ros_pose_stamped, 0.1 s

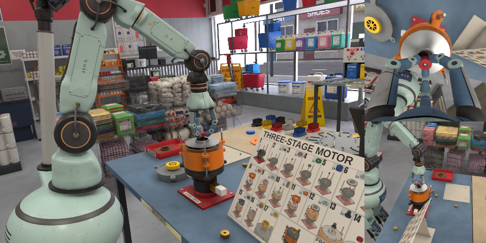R 375 -86 1039, 0 0 -100, -23 -97 0, 21, tips 0 -19 146, 17 8 146, -16 10 146. Base. Camera -186 -898 1327, 50 83 -24, 85 -53 -8
pose: {position: {x: 0.3748, y: -0.0856, z: 1.0393}, orientation: {x: -0.994, y: 0.113, z: 0.000, w: 0.002}}
gripper: {position: 0.0209}
thumb: {thumb_x: 0.0000, thumb_y: -0.0185, thumb_z: 0.1460}
index: {index_x: 0.0166, index_y: 0.0078, index_z: 0.1464}
middle: {middle_x: -0.0157, middle_y: 0.0097, middle_z: 0.1460}
base: {forward: 0.0000, left: 0.0000, turn_left: 0.000}

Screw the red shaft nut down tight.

pose: {position: {x: 0.3746, y: -0.0868, z: 1.0412}, orientation: {x: -0.990, y: 0.140, z: 0.000, w: 0.001}}
gripper: {position: 0.0059}
thumb: {thumb_x: 0.0000, thumb_y: 0.0036, thumb_z: 0.1339}
index: {index_x: -0.0144, index_y: -0.0035, index_z: 0.1273}
middle: {middle_x: 0.0085, middle_y: -0.0100, middle_z: 0.1279}
base: {forward: 0.0000, left: 0.0001, turn_left: 0.000}
